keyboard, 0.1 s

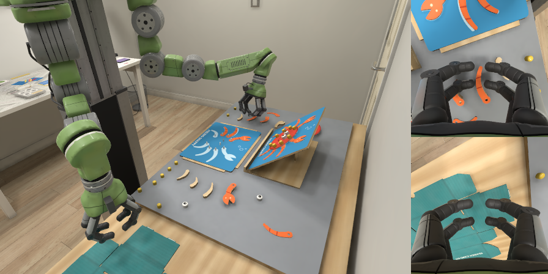R -250 506 409, 0 100 0, 79 0 61, 19, tips 18 -18 131, 18 18 131, -18 18 131, -18 -18 131. L 166 536 1030, -28 94 -21, -62 0 78, 16, tips 18 16 131, 18 -16 131, -18 -16 131, -18 16 131. Base. Camera 580, -3 53 85, 100 6 0

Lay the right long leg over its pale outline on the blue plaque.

R> x1 L> d4 w1 q3 x1
